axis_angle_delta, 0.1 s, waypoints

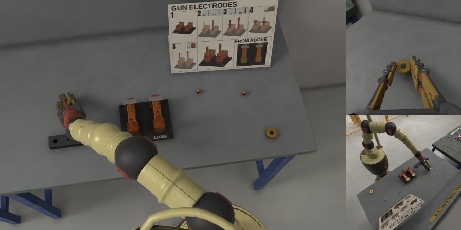R 803 280 39, 75 6 -65, 9 -100 0, 39. Camera 38 174 1428, 35 -17 -92, -44 -90 0

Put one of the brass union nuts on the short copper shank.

position: -1.7 -1.4 3.1; rotation: 0.98 -0.13 0.17 0.2; gripper: 2.8
